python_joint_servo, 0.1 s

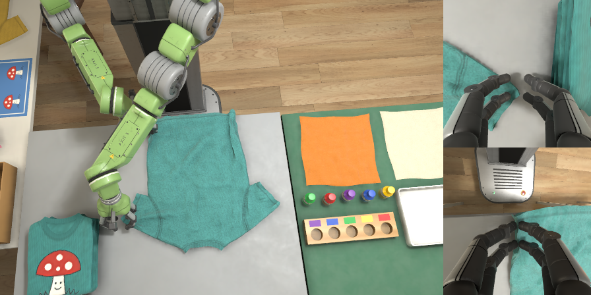R joints -25 -39 23 104 161 102 81, 243 -62 27, -3 23 -97, -2 97 23, 0, tips 19 -7 147, 18 9 148, -18 10 146, -18 -6 146. L joints -41 28 24 22 5 -66 157, 565 -157 44, 36 -6 -93, 4 -100 8, 22, tips 19 19 147, 18 -19 147, -18 -19 147, -18 19 147. Torso joints 823. Base. Camera 725 146 1179, -32 3 -95, 10 100 0
right.servo_j([-0.440, -0.678, 0.404, 1.819, 2.807, 1.782, 1.421])
right.gripper.move(0.000)
right.move_thumb(0.019, -0.007, 0.147)
right.move_index(0.018, 0.009, 0.148)
right.move_middle(-0.018, 0.010, 0.146)
right.move_ring(-0.018, -0.006, 0.146)
left.servo_j([-0.710, 0.488, 0.419, 0.391, 0.082, -1.148, 2.745])
left.gripper.move(0.022)
left.move_thumb(0.019, 0.019, 0.147)
left.move_index(0.018, -0.019, 0.147)
left.move_middle(-0.018, -0.019, 0.147)
left.move_ring(-0.018, 0.019, 0.147)
torso.move(0.823)
base.move(0.000, 0.000, 0.000)

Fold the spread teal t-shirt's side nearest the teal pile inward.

right.servo_j([-0.440, -0.678, 0.404, 1.819, 2.808, 1.782, 1.420])
right.move_thumb(0.018, 0.026, 0.125)
right.move_index(0.018, -0.036, 0.113)
right.move_middle(-0.018, -0.032, 0.116)
right.move_ring(-0.018, 0.036, 0.114)
left.servo_j([-0.719, 0.567, 0.318, 0.350, 0.031, -1.083, 2.736])
